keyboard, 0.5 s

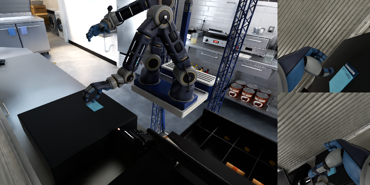R -186 212 870, 33 14 -93, -94 15 -31, 81, tips 13 -10 103, 18 89 104, 3 90 105, -11 90 102. L -218 473 689, -51 77 -39, 61 64 46, 35, tips 13 -16 104, 17 -63 105, 3 -64 105, -10 -64 102. Camera 634, 2 53 85, 100 -4 0

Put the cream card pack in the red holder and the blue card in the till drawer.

L> a1 f21 s2
